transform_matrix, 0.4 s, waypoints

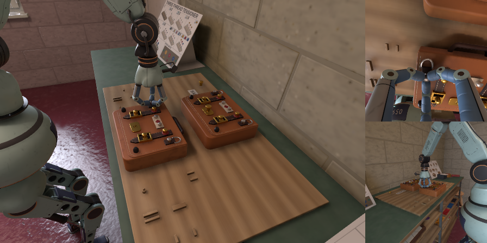R 357 -242 76, 0 0 -100, -66 -75 0, 7, tips 0 -11 131, 10 5 131, -10 6 131. Base. Camera 22 -775 503, 52 57 -63, 75 -66 3
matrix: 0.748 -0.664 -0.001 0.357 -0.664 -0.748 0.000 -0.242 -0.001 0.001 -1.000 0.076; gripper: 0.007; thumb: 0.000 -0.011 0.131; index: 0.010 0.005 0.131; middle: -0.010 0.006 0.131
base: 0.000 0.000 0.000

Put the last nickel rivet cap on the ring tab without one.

matrix: 0.748 -0.664 -0.001 0.357 -0.664 -0.748 0.000 -0.242 0.000 0.001 -1.000 0.070; gripper: 0.000; thumb: 0.000 -0.007 0.128; index: 0.002 0.000 0.126; middle: -0.002 0.001 0.125
